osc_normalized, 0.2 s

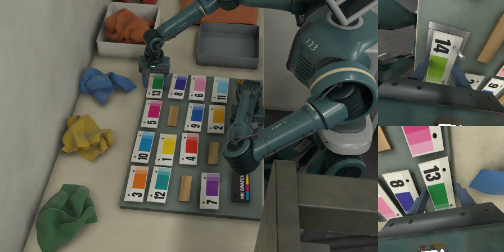R 601 -210 36, 0 0 -100, 100 -3 0, 66. L 273 42 42, 1 1 -100, 100 -5 1, 57. Base. Camera 439 1241 1334, 1 -69 -72, -100 -4 2

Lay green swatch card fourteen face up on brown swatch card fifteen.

[0.001, 0.000, -0.002, 0.000, 0.000, 0.000, 0.05, 0.001, 0.000, 0.003, 0.000, 0.000, 0.000, -0.31, 0.000, 0.000, 0.000]
